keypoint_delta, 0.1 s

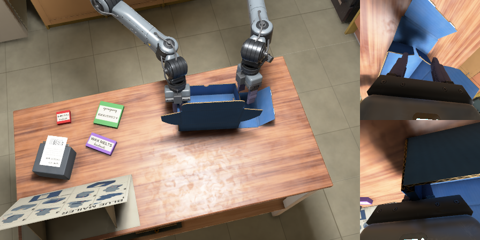R -35 1317 583, 2 89 -46, 100 0 6, 14. L 220 1224 616, 0 96 -29, 41 -26 -88, 60. Base. Camera 1343, -2 92 39, 100 2 0

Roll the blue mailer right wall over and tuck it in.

R499511506505496494496496494 L536497513521494499483495473 B500500500
